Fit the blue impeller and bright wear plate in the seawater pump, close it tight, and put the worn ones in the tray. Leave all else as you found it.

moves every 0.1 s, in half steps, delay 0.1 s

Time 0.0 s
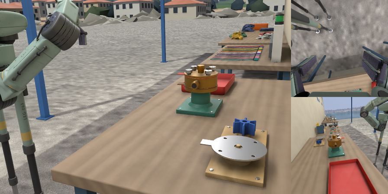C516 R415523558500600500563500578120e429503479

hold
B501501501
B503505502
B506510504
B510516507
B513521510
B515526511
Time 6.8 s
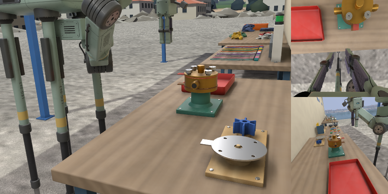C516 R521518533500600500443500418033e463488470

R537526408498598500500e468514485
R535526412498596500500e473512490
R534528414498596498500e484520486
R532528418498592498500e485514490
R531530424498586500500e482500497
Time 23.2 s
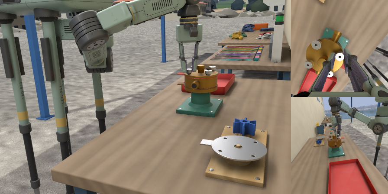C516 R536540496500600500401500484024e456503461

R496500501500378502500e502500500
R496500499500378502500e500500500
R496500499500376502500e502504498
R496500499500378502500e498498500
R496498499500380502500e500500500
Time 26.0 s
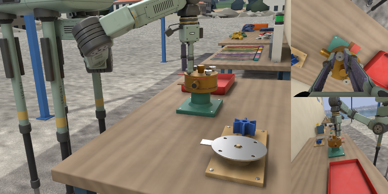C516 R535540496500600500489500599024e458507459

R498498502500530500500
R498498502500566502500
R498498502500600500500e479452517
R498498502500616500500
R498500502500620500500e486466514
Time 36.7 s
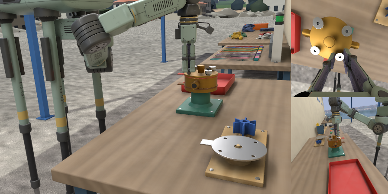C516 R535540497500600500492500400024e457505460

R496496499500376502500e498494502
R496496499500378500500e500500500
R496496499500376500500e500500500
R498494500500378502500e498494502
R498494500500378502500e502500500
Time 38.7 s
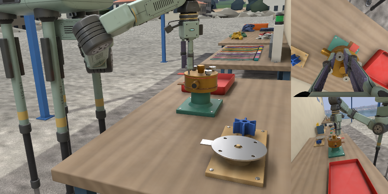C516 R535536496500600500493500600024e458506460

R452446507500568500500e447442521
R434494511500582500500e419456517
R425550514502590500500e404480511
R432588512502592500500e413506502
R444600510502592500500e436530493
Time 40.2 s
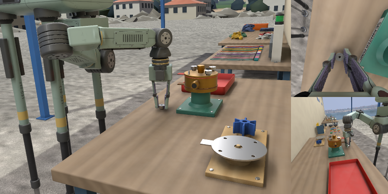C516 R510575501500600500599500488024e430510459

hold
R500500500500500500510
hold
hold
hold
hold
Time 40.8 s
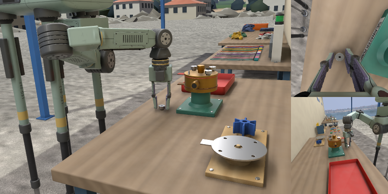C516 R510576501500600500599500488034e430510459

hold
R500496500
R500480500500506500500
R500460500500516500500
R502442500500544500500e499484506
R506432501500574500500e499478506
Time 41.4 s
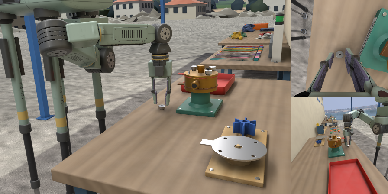C516 R510570501500600500598500479034e429507460

R512428500500590500500e511478506
R516424500500596500500e520482503
R524424501500598500500e525470508
R530426502500598500500e533466509
R536428503500598500500e546476505
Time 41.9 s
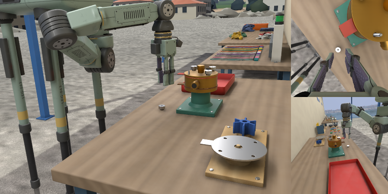C516 R514550501500600500549500413034e432501462

R542434504500596500500e552482503
R550440503500596500500e555472510
R556444504500598500500e561476509
R560450505500598500500e567482510
R566456505500600500500e571486510
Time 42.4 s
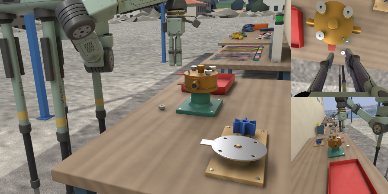C516 R527533503500600500463500407034e446494464

R570462506500598500500e573486514
R572470506500596500500e572486518
R576484505498596500500e572494518
R578494505498598498500e574506517
R576512507498598498500e564504517
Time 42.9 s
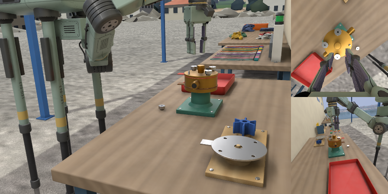C516 R546525504499600500404499471034e466491468

R568528506500594498500e557514512
R544538502500578498500e534516503
R522540501500560498500e512510498
R506524499498534500500
R500508500
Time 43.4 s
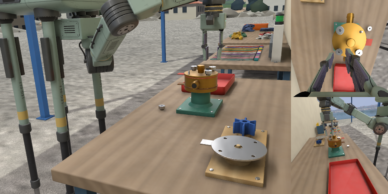C516 R559532505500600500409500541034e478494471

hold
R500500500
R500502500500504498500
R500514500500524498500
R500528498500542500500
R500536498500534500500
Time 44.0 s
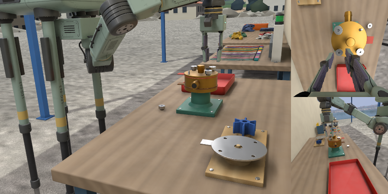C516 R559534505500600500413500549034e477493471

R502536500
R500524500
hold
hold
hold
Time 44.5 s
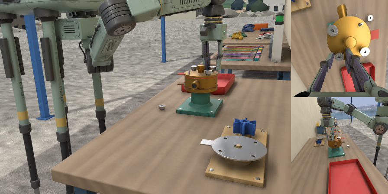C516 R559541505500600500421500562034e476494470

R500500500500500500479
hold
hold
hold
hold
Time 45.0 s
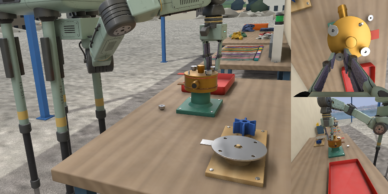C516 R559541505500600500421501562024e476494470

hold
hold
hold
R500500502502494500500
R500500502502484500500
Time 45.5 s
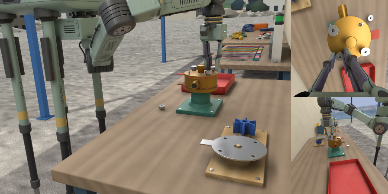C516 R559541505501600500421501561023e476494470

R500500502500454502500
R500500502500414502500
R498500502500386502500e518542486
R498500502502376500500
R498500502502376502500
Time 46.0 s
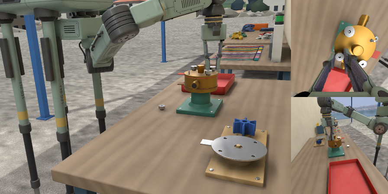C516 R559541505501600500401501488023e480502467

R498500502500378502500
R498500502500376502500e507514497
R498500500500376502500
R498500500500378502500e500496502
R498500500500376500500
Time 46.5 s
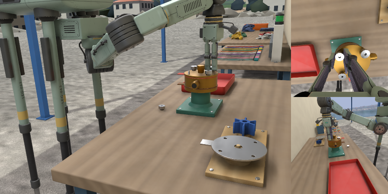C516 R559541505500600500457500410023e482507466

R498500500500378500500e500494502
R498500500498376500500
R498500500498376500500e498492502
R500500500500378500500e500496502
R500500500500376500500e500500500
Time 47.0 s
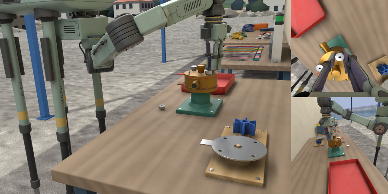C516 R559541505500600500563500422023e482507466

R500500500500378500500e502502500
R500500500500376500500e498498500
R500500500498378500500e500498500
R500500500498378500500e500494502
R500500500500376500500e498500500
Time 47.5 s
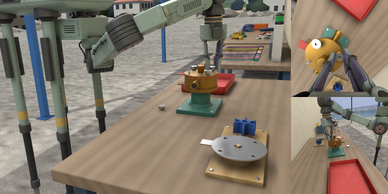C516 R559541505500600500597500522023e481506466

R500500500500378500500e504508499
R500498500500378500500e502500500
R500498500500378500500
R500498500500380500500e504504501
R500498500500404500500e499490504
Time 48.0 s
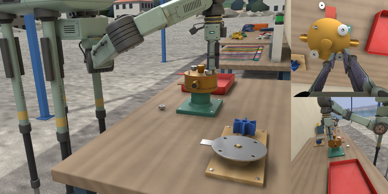C516 R559541505501600500522500598023e482507466

R500500502500452500500
hold
hold
R500500502500512500510
R500500502500528500500
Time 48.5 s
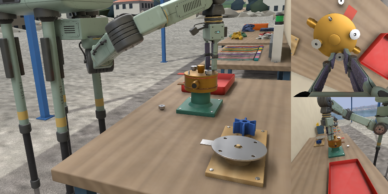C516 R559541505501600500490500599023e481507466

R500500500500566500500
R500498500500600500500
R500498500500616500500
R500500500500620500500
R500500498500620500500e491480507
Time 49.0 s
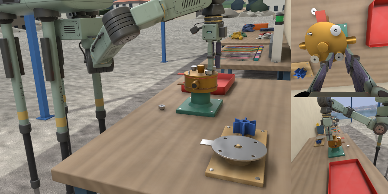C516 R559541505500600500570500571033e478499468

R500500498500620500500e498494502
R500500500500622500500e502500500
R500500500500620500500e498496502
R500500500500622498500e498500500
R500500500500620498500e500504498
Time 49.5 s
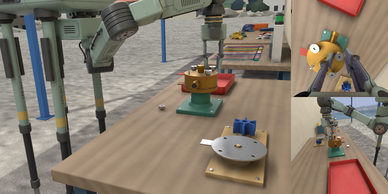C516 R559541505500600499598500480033e478498469

R500500500500620500500e500500500
R500500500500620500500e500500500
R500500500500620500500e498496502
R500500500500620500500e500504498
R500500500500620500500e498496500
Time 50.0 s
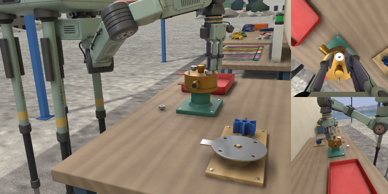C516 R559541505500600499515499401033e478498469

R500500502500620498500e500502498
R500500500500620500500e498498500
R500500500500620500500e500504498
R500500500500622500500e500504498
R500500502500618500500e498502500
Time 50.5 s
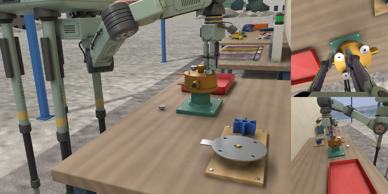C516 R559541505500600500425500433033e478498469

R500500500500622500500e498498502
R500500500500622500500e498496502
R500500500500620500500e493488503
R500500500500612500500e498496500
R500500500500572500500
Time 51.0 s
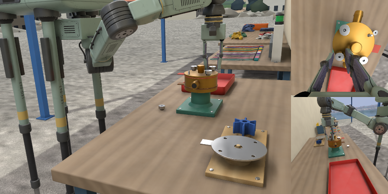C516 R559541505500600500407500536033e478497469

R500500500500528500500
hold
hold
R500500500500488500487
R500500500500470500500
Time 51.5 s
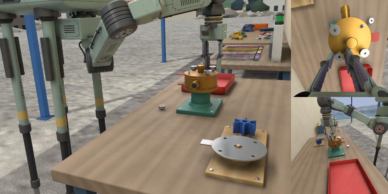C516 R559541505500600500417500555033e478496469

R500500500500434500500e512532490
R500500500500400500500
R500500498500382500500
R500500500500378500500
R500500502500378500500e508516497
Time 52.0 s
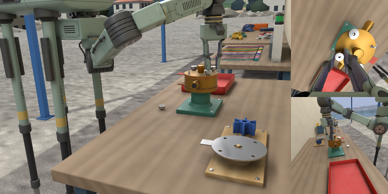C516 R559541505500600500402500481024e480504467

R498500502500378502500e504508499
R498500500500378502495e500496502
R498500500500376500500e500500500
R498500500500378500500e500500500
R498500500500380500500e500500500
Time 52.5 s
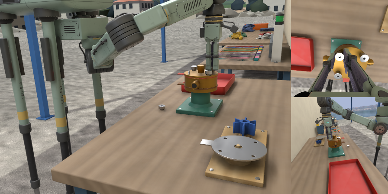C516 R559540505500600500475500403023e482506466

R498500500500376500500e500498500
R498500500500376500500e500498500
R498500500500376500500e500494502
R498500500498378500500e500496502
R500500500498376500500e504508499
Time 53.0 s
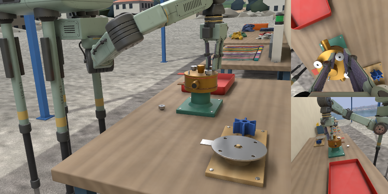C516 R559540505500600500583500444023e481506466

R500500498500380500500e500500500
R500500498500378500500e500500500
R500500498500378500500e498494502
R500500500500378500500
R500500500500378500500e500498500
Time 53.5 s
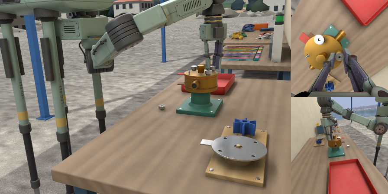C516 R559540505500600500592500540023e481506466

R500500500500378500500
R500500500498380500500e498492502
R500500500500380500500e500496502
R500500500500386500500
R500500500500428500500
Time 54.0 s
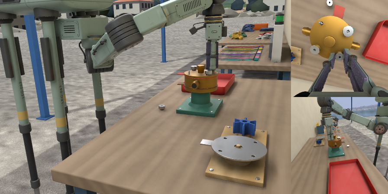C516 R559540505500600500505500600023e481506466

hold
hold
hold
R500500502500510500510
R500500502500528500500
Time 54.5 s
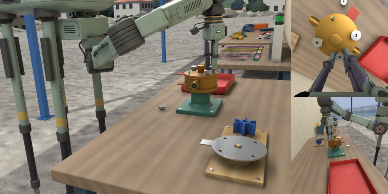C516 R559540505500600500484500599023e483509466

R500500500500566500500
R500500500500602500500
R500500500500616500500
R500500500500620500500e484454514
R500500500500622500500
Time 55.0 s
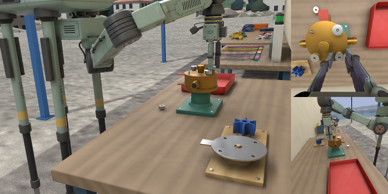C516 R559541505500600500566500575034e479501468

R500498500500624500500e493480507
R500498500500624500500
R500500498500620500500e500500500
R500500500500620498500e500502498
R500500500500622498500e503508496
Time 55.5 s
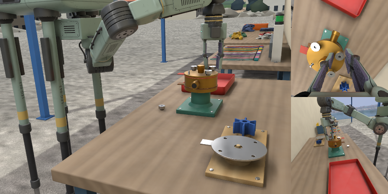C516 R559540505500600499599500483034e478497469

R500500500500620500500e502504498
R500500500500622500500e502502500
R500500500500624500500e500498502
R500500500500622500500e498496502
R500500500500620500500e500504498
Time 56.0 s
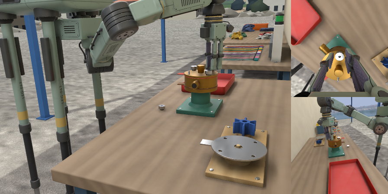C516 R559540505500600500528500404034e478498469

R500500500500620500500e498500500
R500502500500620500500e500504498
R500500500500622500500e496494501
R500500502500624500500e500502498
R498498502500624500500e498500500
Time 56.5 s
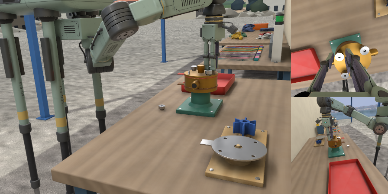C516 R559540505500600500427500432034e478497469

R500500500500622500500e498504498
R500500498500620500500e500504498
R500500500500622500500e500498500
R500500500500612500500
R500500500500574500500
